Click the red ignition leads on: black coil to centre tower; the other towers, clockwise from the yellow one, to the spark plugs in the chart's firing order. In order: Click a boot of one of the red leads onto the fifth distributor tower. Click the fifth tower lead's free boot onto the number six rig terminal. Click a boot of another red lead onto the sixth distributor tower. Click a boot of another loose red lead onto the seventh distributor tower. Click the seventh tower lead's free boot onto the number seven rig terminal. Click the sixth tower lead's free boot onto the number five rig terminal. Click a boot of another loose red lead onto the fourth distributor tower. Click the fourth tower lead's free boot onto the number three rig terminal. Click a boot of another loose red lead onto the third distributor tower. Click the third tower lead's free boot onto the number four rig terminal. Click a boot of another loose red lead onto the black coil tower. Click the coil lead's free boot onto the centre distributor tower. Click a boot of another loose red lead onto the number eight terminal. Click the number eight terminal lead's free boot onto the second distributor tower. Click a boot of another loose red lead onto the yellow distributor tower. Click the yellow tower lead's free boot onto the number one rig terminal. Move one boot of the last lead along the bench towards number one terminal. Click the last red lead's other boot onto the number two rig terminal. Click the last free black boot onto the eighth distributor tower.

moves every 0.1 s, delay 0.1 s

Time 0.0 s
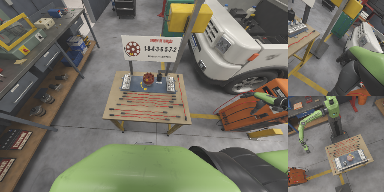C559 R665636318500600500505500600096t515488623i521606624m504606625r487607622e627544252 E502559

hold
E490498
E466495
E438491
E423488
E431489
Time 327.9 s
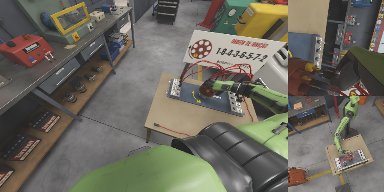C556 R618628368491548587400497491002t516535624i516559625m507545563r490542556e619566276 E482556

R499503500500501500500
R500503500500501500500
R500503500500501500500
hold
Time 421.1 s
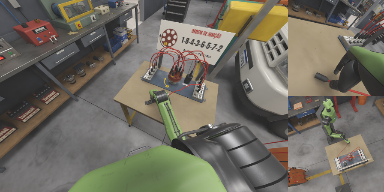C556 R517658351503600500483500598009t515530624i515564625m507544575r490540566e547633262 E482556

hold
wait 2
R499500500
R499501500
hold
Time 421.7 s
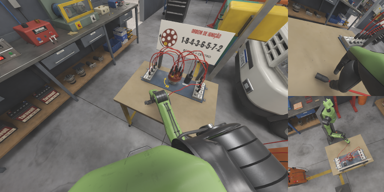C556 R516658351502600500482500598009t515530624i515564625m507544575r490540566e547633262 E482556

R499500500
hold
Rt500499500i500501500
R496507500500498500500t500498500i500503500
R492516500500495499500
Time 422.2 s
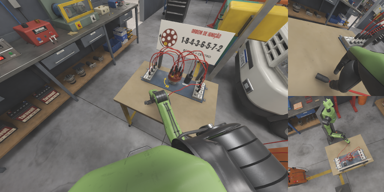C556 R516658351502600500482500598009t515530624i515564625m507544575r490540566e546633262 E482556

R491521500500495499500
R494519500500496499500
R498515500
R500512500
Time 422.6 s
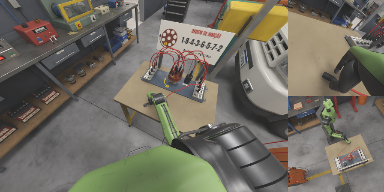C556 R513666351504600500476501597012t514528624i515566625m507544575r490540566e544633261 E482556

R500508500
hold
hold
Rt501502500i500498500
Rt500506500i500495500
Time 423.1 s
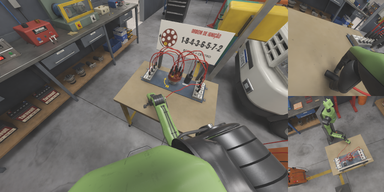C556 R513669351504600500475501597012t514528624i515566625m507544575r490540566e544633260 E482556

Ri500495500
Rt500505500i500495500
Rt500505500i500495500
Rt501505498i501494498m500500499r500500499
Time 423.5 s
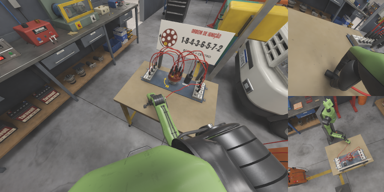C556 R513669351504600500475500597004t515533625i515562626m507543575r490540566e544633260 E482556

Rt501513495i502486495m500500497r500500497
Rt502521492i504479491
Rt502521492i504479491m500500497r500500497
Rt503521492i504479491m500500497r500500497
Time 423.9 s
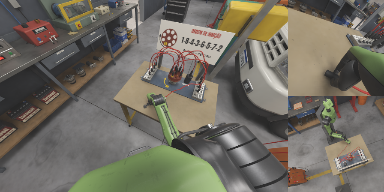C556 R513669351504600500475500597002t515535624i516560625m507544572r490540564e544633260 E482556

Rm500500497
Rm500500497r500500497
Rm500500497
R500499500m500500497r500501497
